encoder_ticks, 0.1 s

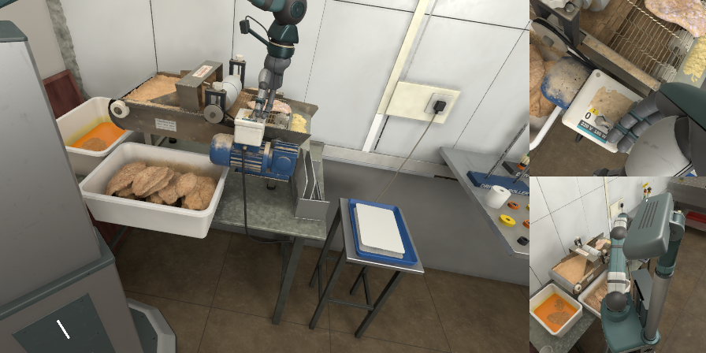R joints 109 50 62 72 -48, -139 -544 1156, -28 58 -77, 40 -66 -64, 30, tips 15 24 124, 21 69 125, 4 70 125. Torso joints 815. Base. Camera -619 -56 1465, 53 -60 -60, -68 -72 12
3284,2622,2749,2867,1504,30,15,24,124,21,69,125,4,70,125,815,0,0,2048

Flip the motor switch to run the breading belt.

3278,2573,2829,2837,1505,30,15,24,124,21,70,125,4,70,125,815,0,0,2048
